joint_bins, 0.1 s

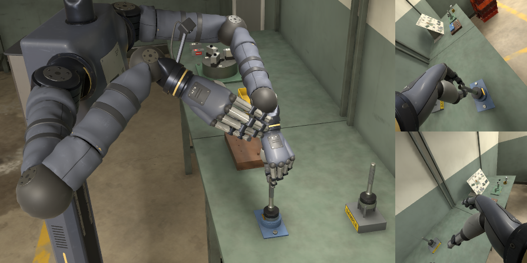R joints 73 70 -45 138 -130 87 -54, 509 -251 506, 63 50 -60, 64 -76 3, 96, tips 15 -12 123, 21 106 124, 4 106 125, -13 107 122, -28 104 102. L joints 79 25 -102 90 74 -37 10, 537 -15 152, 0 1 -100, -48 88 1, 1, tips 16 -35 124, 16 -58 126, 7 -45 63, -10 -43 56, -22 -42 51. Torso joints 862. Base. Camera 634 -1154 1023, -21 82 -53, 97 22 -5

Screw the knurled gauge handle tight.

128 128 128 128 128 128 128 255 128 128 128 128 128 128 128 128 128 128 128 128 128 128 128 124 126 135 118 155 119 81 1 128 128 128 128 128 128 128 128 128 128 128 128 128 128 128 128 128 128 128
